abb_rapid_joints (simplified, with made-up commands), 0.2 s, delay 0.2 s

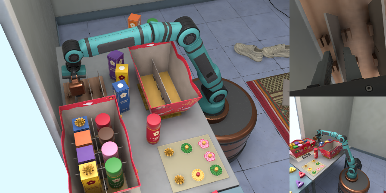R joints 18 22 70 -1 80 -84, 866 -266 89, 12 -5 -99, -90 41 -13, 21. Base. Camera 1160 734 1188, -38 -51 -77, -81 59 1
MoveAbsJ [18.1,22.1,70.5,-0.8,79.9,-83.6], v10, fine, tool0;
g_MoveTo 21.1;
Set_base [0.0,0.0,0.0];

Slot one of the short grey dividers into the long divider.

MoveAbsJ [18.1,22.2,70.4,-0.8,79.9,-83.6], v10, fine, tool0;
g_MoveTo 0.1;
Set_base [0.1,0.0,0.0];
